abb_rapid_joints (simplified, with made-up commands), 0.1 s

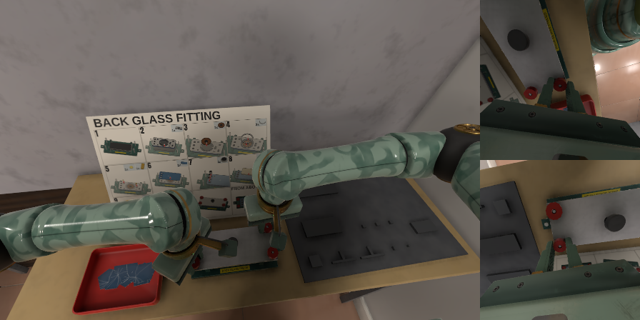R joints 80 33 -96 122 102 -103 118, 354 -101 63, -1 0 -100, -8 100 0, 22. L joints 63 28 -83 130 105 -127 -159, 294 75 65, -1 0 -100, -85 53 1, 24. Torso joints 314. Base. Head -7 49. Camera 153 -9 548, 66 -8 -75, -12 -99 0
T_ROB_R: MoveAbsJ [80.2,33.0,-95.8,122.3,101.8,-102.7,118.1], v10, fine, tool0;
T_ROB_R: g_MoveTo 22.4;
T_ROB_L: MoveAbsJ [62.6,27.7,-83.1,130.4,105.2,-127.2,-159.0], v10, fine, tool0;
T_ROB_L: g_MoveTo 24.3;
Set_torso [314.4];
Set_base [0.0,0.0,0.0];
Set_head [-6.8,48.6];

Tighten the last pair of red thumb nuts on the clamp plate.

T_ROB_R: MoveAbsJ [79.5,32.9,-94.9,122.2,102.0,-104.0,100.3], v40, fine, tool0;
T_ROB_R: g_MoveTo 37.4;
T_ROB_L: MoveAbsJ [64.1,27.9,-84.5,130.6,104.3,-124.9,-141.2], v60, fine, tool0;
T_ROB_L: g_MoveTo 37.4;
Set_base [0.1,0.0,0.0];
